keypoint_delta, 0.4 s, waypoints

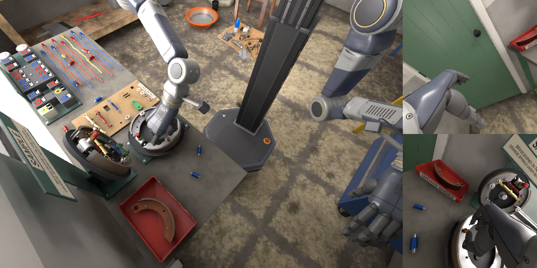R -106 571 296, 0 100 0, -69 0 -72, 8, tips 17 31 105, 18 65 107, 6 44 71, -10 41 62, -21 39 57. L 367 476 51, -17 96 -24, 56 29 77, 96, tips 15 12 123, 21 -106 124, 4 -106 125, -13 -107 122, -28 -104 102. Base. Camera 640, 2 88 48, 100 -2 0

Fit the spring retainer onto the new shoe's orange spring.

R453474532505501501495501499t500497501i500500501m500500503r500500503l500500503 L500500500 B500500500
